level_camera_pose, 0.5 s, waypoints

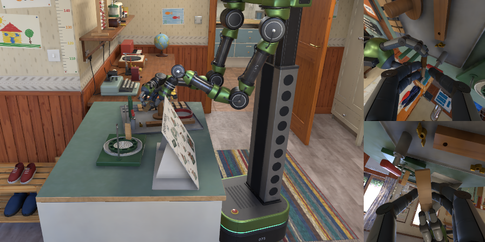R -180 656 1745, 3 50 -87, 90 37 25, 20, tips 0 -18 144, 12 19 146, -12 19 146. L -153 619 1711, -62 64 45, -4 54 -84, 14, tips 0 17 145, 12 -14 147, -12 -14 147. Base. Camera 790, 1 39 92, 100 -2 0
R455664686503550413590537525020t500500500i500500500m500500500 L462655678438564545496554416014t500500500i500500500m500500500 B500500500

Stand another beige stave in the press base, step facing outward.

R455664686503550413590537525005t500524489i500479491m500477490 L461656679438564545496554416000t500491498i500508498m500508498
